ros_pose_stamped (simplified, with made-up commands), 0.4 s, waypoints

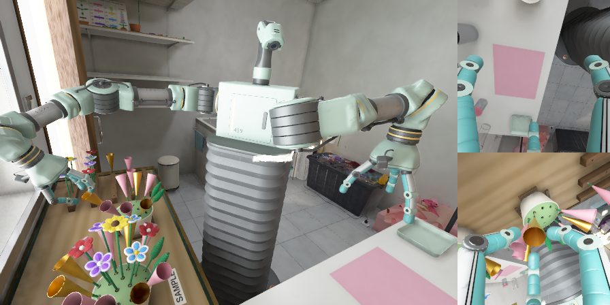R 483 -395 217, -52 23 -82, -84 2 54, 42, tips 0 -29 147, 25 15 147, -25 15 147. L 254 400 325, 0 0 -100, 0 -100 0, 142, tips 0 82 147, 71 -41 147, -71 -41 147. Base. Camera 837 201 591, -87 -33 -36, -38 92 8
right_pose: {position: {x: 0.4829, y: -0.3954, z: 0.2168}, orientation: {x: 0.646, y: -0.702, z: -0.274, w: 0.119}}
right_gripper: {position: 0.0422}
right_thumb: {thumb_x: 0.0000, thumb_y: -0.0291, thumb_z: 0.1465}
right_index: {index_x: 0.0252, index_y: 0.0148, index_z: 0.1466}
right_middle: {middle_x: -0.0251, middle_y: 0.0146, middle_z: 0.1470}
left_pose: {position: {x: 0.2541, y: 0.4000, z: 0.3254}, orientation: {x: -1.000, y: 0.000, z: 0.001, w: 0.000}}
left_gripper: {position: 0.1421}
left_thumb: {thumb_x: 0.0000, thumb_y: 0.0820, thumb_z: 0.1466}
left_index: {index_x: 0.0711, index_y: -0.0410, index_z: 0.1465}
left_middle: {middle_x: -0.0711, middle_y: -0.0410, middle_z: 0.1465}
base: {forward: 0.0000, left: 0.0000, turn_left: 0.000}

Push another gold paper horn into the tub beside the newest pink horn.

right_pose: {position: {x: 0.4815, y: -0.3963, z: 0.2155}, orientation: {x: 0.646, y: -0.703, z: -0.274, w: 0.119}}
right_gripper: {position: 0.0188}
right_thumb: {thumb_x: 0.0000, thumb_y: -0.0171, thumb_z: 0.1456}
right_index: {index_x: 0.0143, index_y: 0.0078, index_z: 0.1448}
right_middle: {middle_x: -0.0126, middle_y: 0.0074, middle_z: 0.1451}
left_pose: {position: {x: 0.2536, y: 0.3997, z: 0.3256}, orientation: {x: -1.000, y: 0.000, z: 0.001, w: -0.001}}
base: {forward: -0.0003, left: -0.0001, turn_left: 0.000}
